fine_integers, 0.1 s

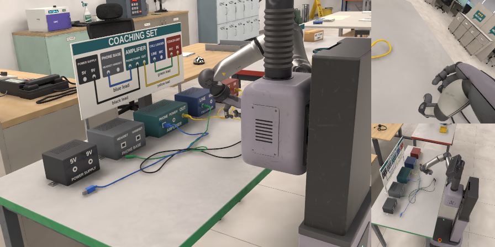R 365 -379 53, 14 -22 -96, -86 -51 -1, 12, tips 14 22 90, 14 57 91, 5 37 62, -8 34 55. Base. Camera -312 862 546, 56 -76 -34, -82 -57 -6
36533,-37920,5291,25981,-14924,3605,1235,1408,2196,9023,1424,5695,9149,489,3687,6218,-833,3358,5535,0,0,0

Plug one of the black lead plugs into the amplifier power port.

30565,-33826,4759,22519,-19163,2905,1237,1447,2182,8999,1405,5753,9132,475,3677,6296,-832,3362,5509,11,9,4
